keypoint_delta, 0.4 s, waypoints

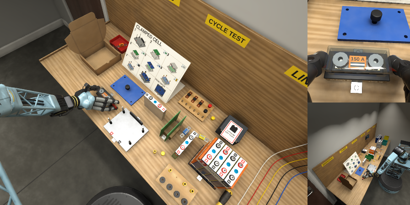R -260 870 485, 56 61 57, 71 0 -70, 101, tips 0 -64 176, 30 104 173, 0 60 178, -30 94 176. Base. Camera 1712, 4 89 45, 100 -4 0

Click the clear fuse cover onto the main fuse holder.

R501499499494499505502501500t500498501i500502499m500501500r500501499 B500500500
